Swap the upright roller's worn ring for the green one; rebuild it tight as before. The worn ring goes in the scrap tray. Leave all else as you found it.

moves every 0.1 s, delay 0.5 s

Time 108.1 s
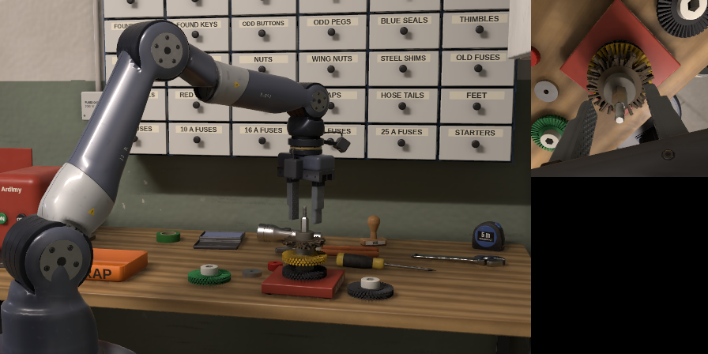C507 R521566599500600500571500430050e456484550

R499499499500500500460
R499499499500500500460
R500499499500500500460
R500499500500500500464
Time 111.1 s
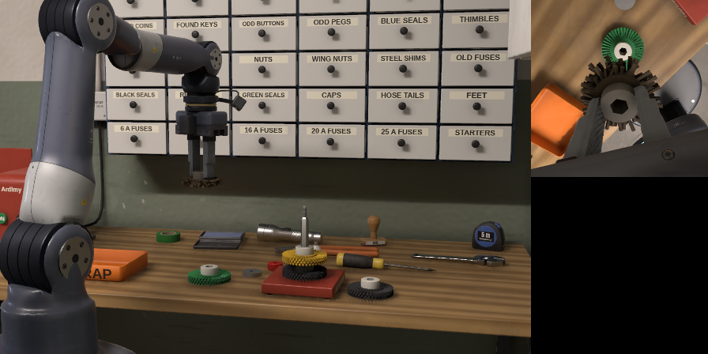C507 R469544612500600500571500430032e428474540

R451512512
R454520512
R460530510
R468539508
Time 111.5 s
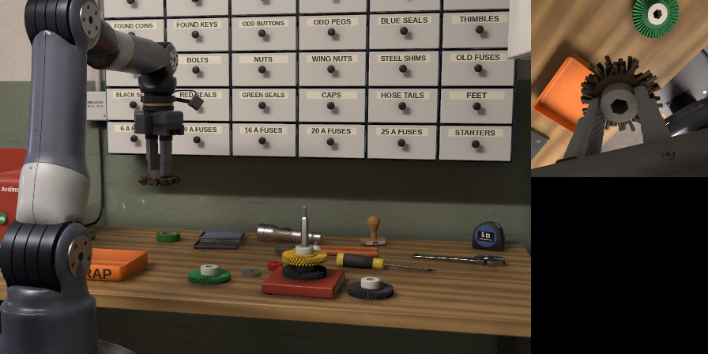C507 R444544619500600500571500429032e423473538

R477545506
R485548503
R493542501
R498533500
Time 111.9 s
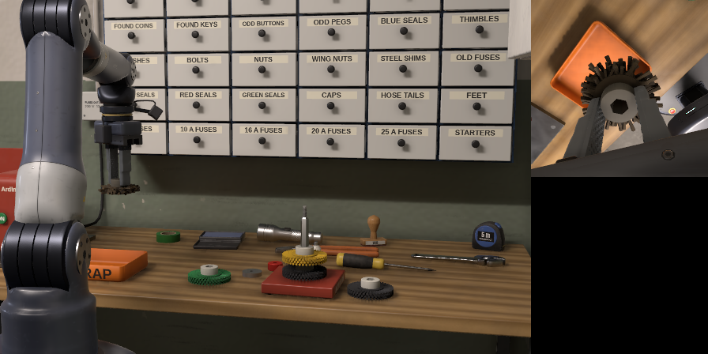C507 R423551624501600500571499430032e419473542

R500519499
R501508499
R501502499
hold
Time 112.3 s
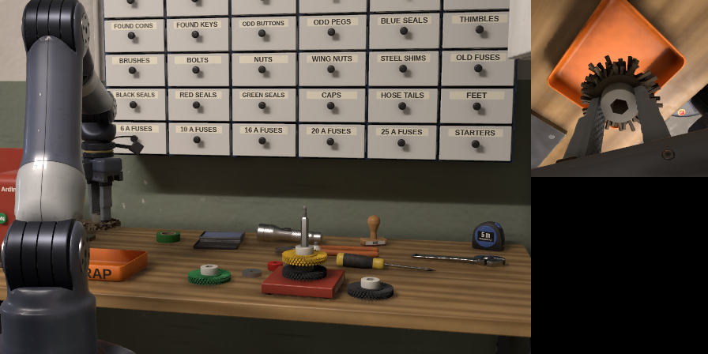C507 R414568627500600500571500430032e417476550

hold
hold
hold
hold
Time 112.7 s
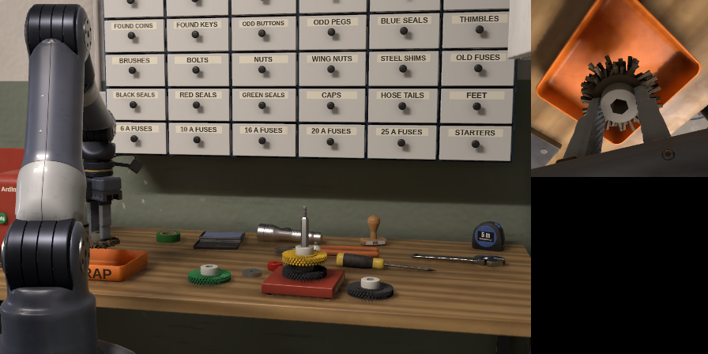C507 R413578627500600500571500430032e416477554

R501499499
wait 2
R501499499
hold
R501500500
R501505500
R501511499
R500518498
R500522499
R500522500
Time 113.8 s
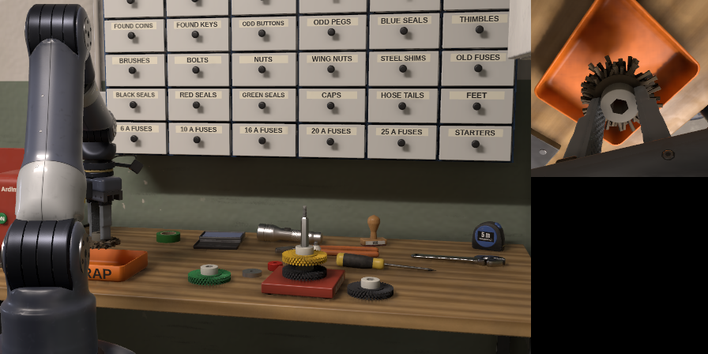C507 R413578627500600500571500430032e416477554

R501519499
R501513499
R501506499500500500518
R500502499
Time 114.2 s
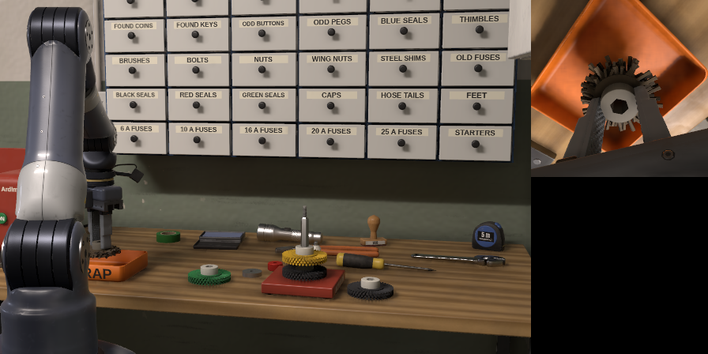C507 R413584627500600500571500430032e416478556

R500500499
hold
hold
hold
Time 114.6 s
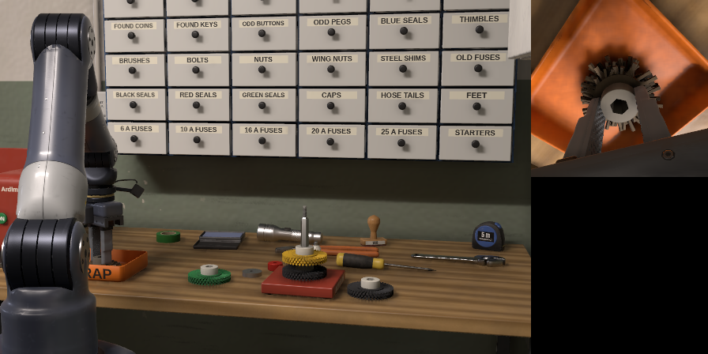C507 R413592627500600500571500430032e416480561

R502490499
R505480498
R517471495
R530467492
R541474489
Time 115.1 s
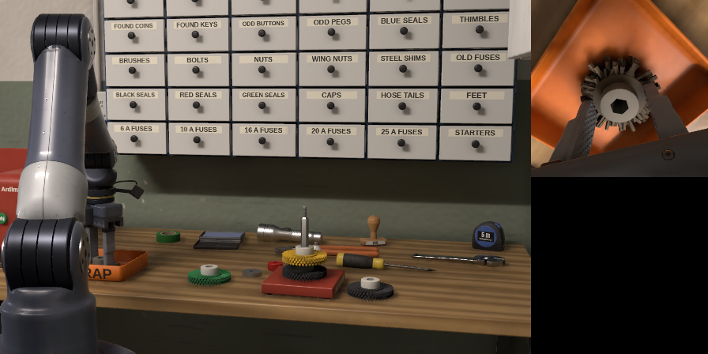C507 R413592627500600500571500430050e416480561

R549486487
R553495486
R553498486
R553499485
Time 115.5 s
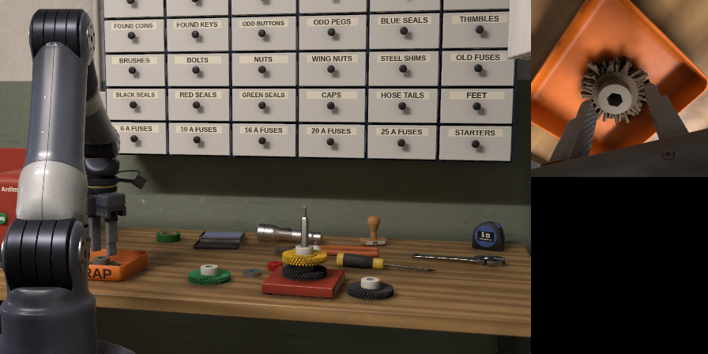C507 R415586626500600500571500430050e417478557

R552500486
R552503486
R552505486
R541510489
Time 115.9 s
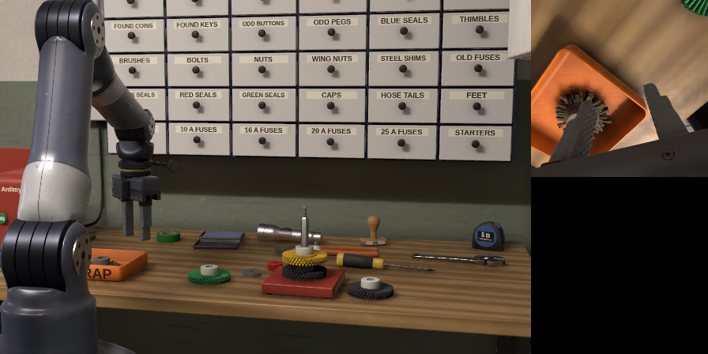C507 R437577621500600500571500430050e423476550

R527513493
R514511496
R505505498
R500501499
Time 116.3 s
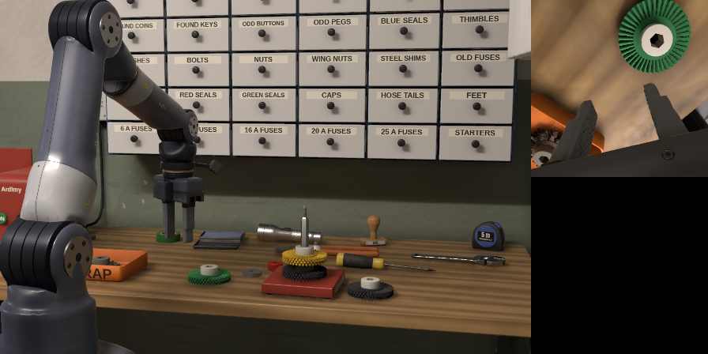C507 R457577616500600500571500430050e430476549

hold
hold
hold
hold
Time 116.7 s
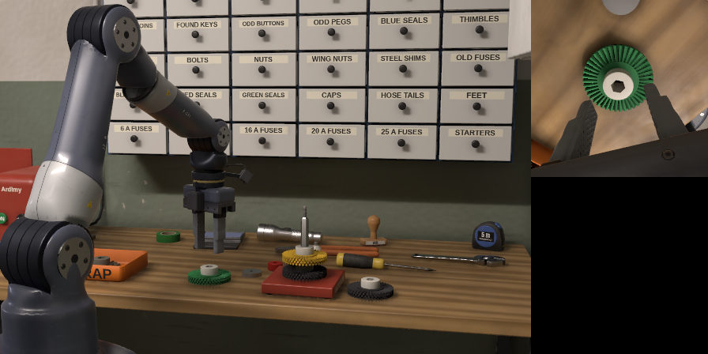C507 R473582612500600500571500430050e436478551

R500507501
R500515501
R500521501
R499521500
R499515500
R500508499
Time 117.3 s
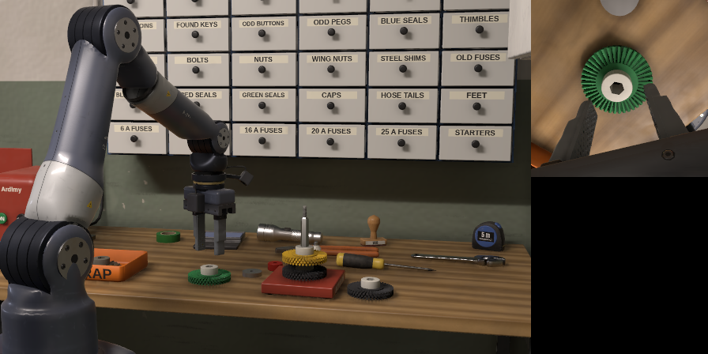C507 R473582612500600500571500430050e436478551

hold
hold
R500499500500500500460
R500499500500500500460
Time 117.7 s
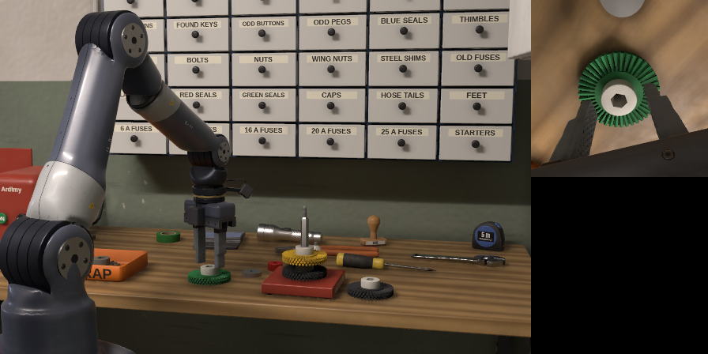C507 R473590612500600500571500430050e438480555

R500500499500500500460
R500500499501500500462
hold
hold
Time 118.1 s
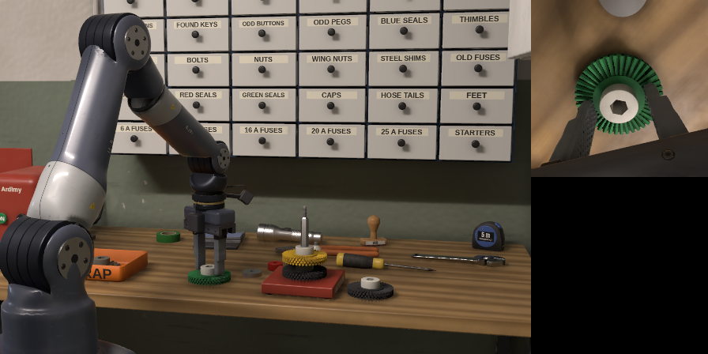C507 R473593612500600500571500430050e439481556

hold
hold
hold
hold
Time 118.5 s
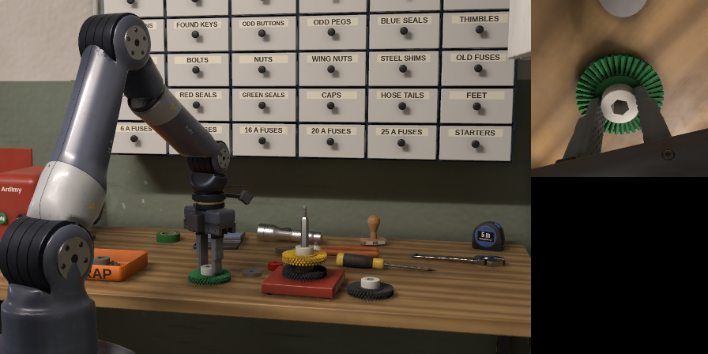C507 R473593612500600500571500430032e439481556

hold
R499501500
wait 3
R500492499
R500481499
R500465500
R500453500
R500446500
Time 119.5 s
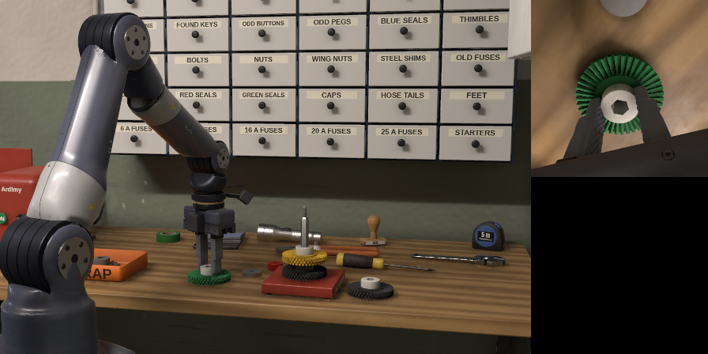C507 R473593612500600500571500430032e439481556

R501446499
R504446499
R509448497
R521456494
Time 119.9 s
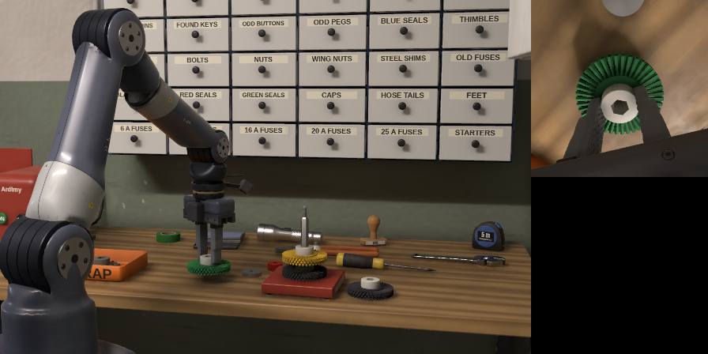C507 R473585612500600500571500430032e436479552

R533464491
R543476488
R549488486
R551496485
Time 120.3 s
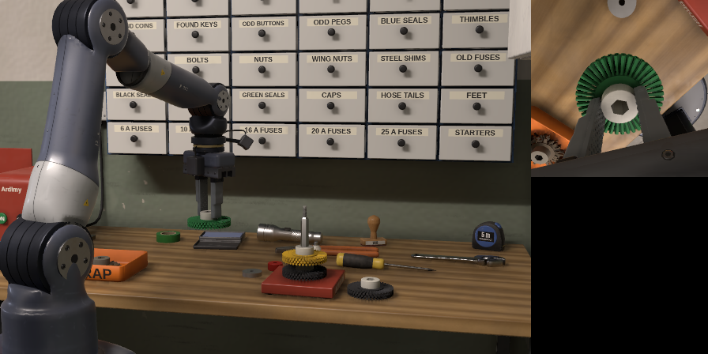C507 R473564612500600501571500430032e431475544

R551500485
R551503485
R548506486
R539511489
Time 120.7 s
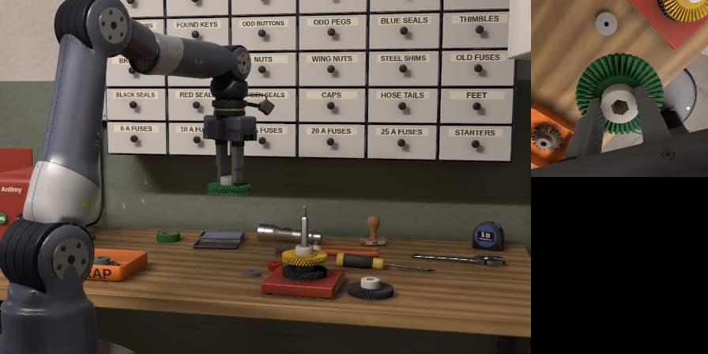C507 R486545609500600501571500430032e434475543

R525514493
R512510496
R503505498
R499501499500500500500
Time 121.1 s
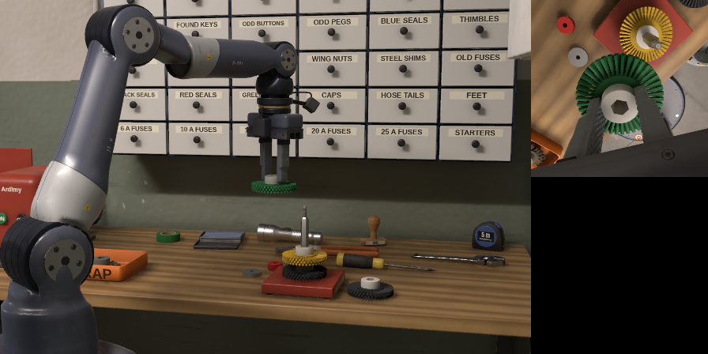C507 R508545602500600500571500430032e446479546

hold
hold
hold
hold
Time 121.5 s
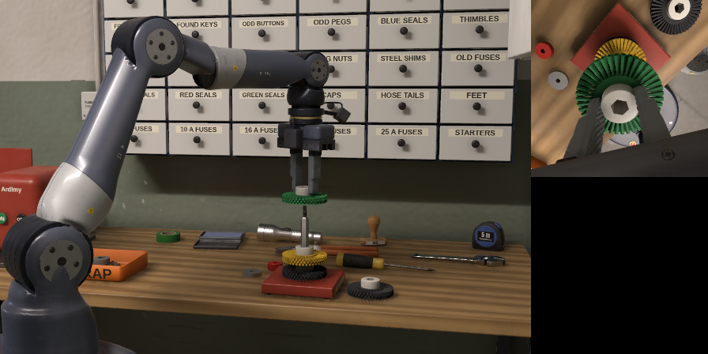C507 R521550599500600500571500430032e454483549

hold
R499499500
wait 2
R499499499
hold
R500500499
R500501499
R500504500500499500500
R500509500
R500514499
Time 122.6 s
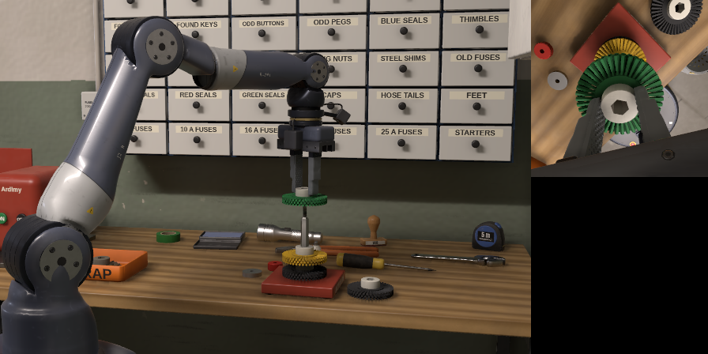C507 R521550599500600500571500430032e454483549

R499515499
R499513499
R499510499
R500506499
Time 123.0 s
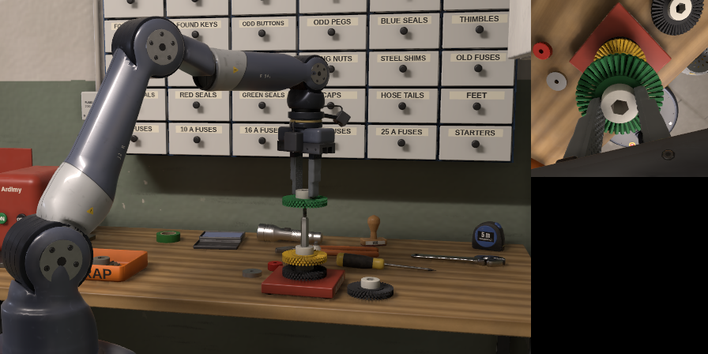C507 R521551599500600500571500430032e454483549

hold
hold
hold
R499509500
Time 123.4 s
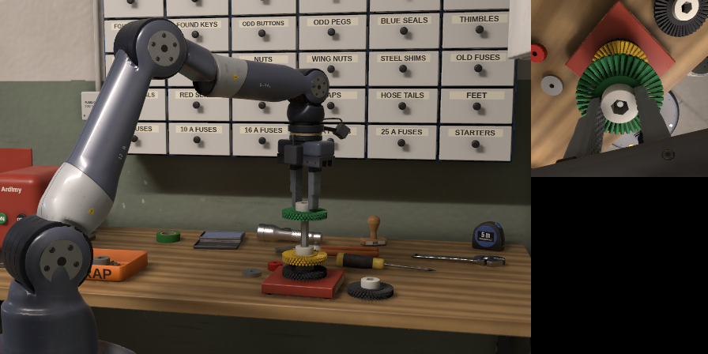C507 R521557599500600500572500430032e454484549

R499519500
R499526499
R499525499
R500518499
R500509499500500500518
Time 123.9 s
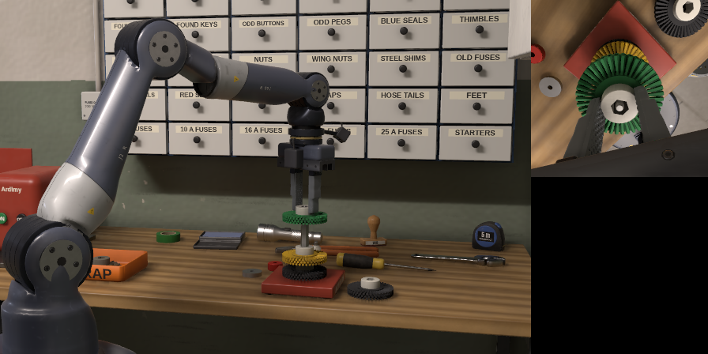C507 R521559599500600500572500430032e455484549

hold
hold
R499499500
hold
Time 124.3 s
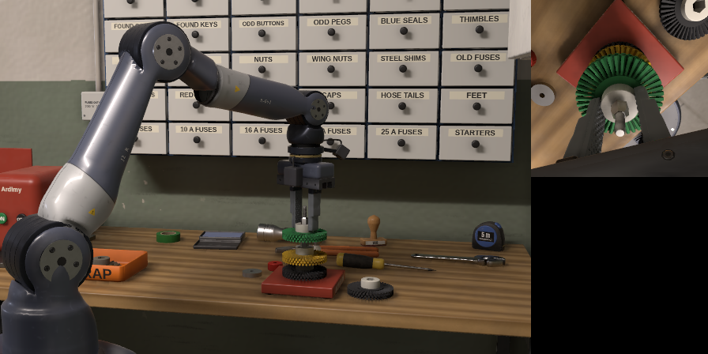C507 R521569599500600500572500430032e456485551

hold
hold
R500489499
R500476499
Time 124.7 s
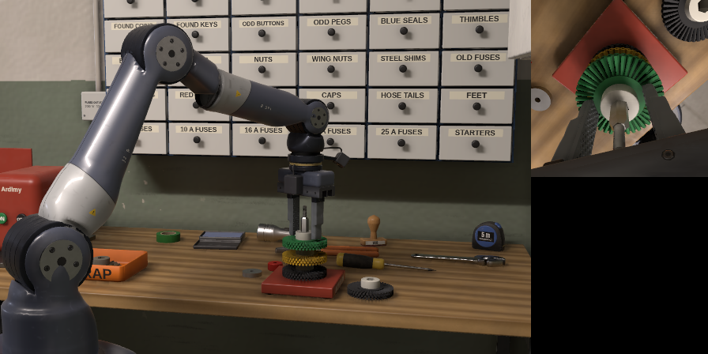C507 R521572599500600500572500430050e457486551

R500461499
R502453499
R513461495
R526478489
R538491485
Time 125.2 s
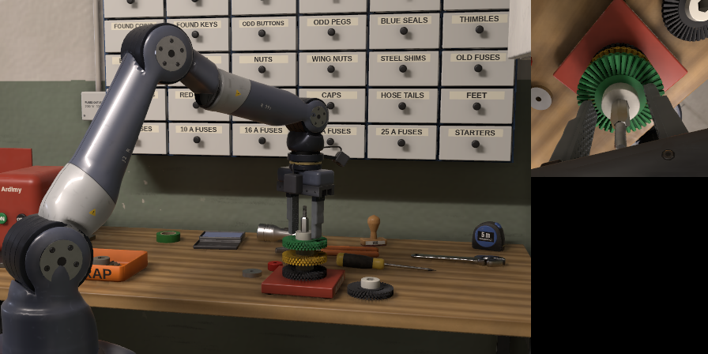C507 R521570599500600500572500430050e457485551

R545497483
R544508483
R540519484
R532532487
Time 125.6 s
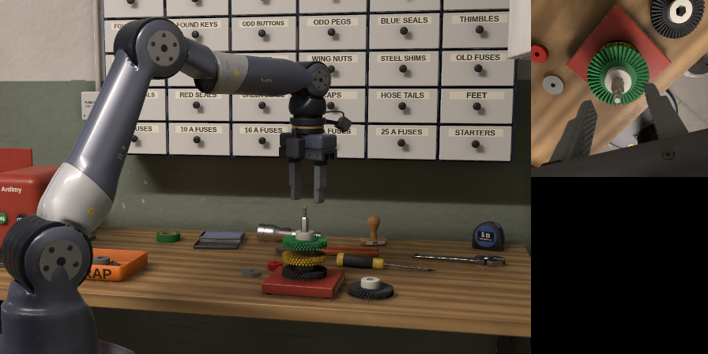C507 R523552598500600500572500430050e455484549

R522541491
R511547495
R503547498
R499540499
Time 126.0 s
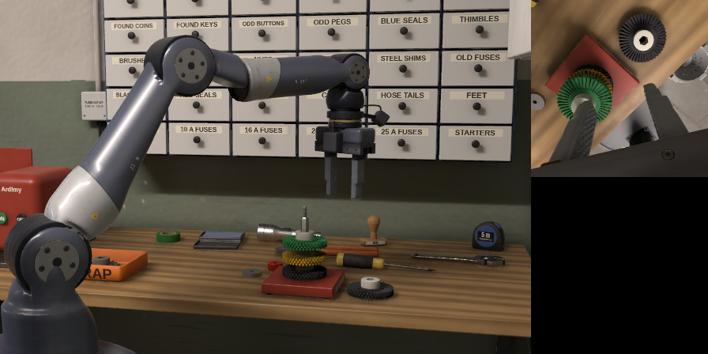C507 R541551591500600500572500430050e468492550

R499531499
R499517499
R499506499
R499501500
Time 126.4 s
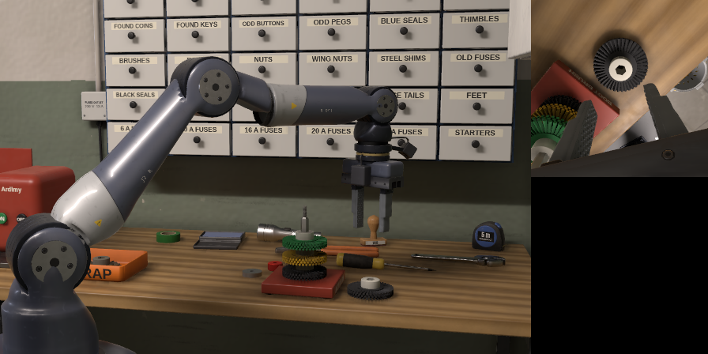C507 R552568588500600500572500430050e477499551

hold
hold
hold
R499506499
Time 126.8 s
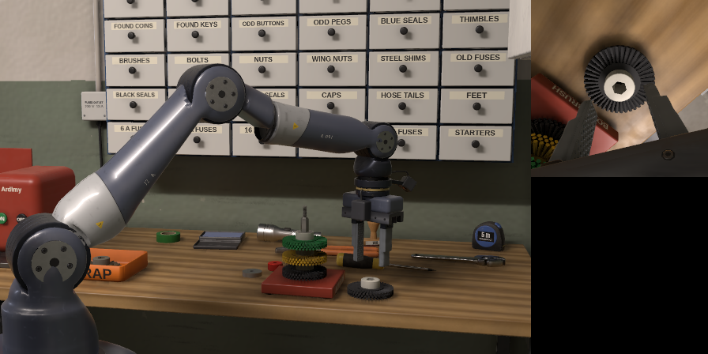C507 R552582587500600500572500430050e479502552

R499514499500501500500
R499520500
R500520500
R499514500
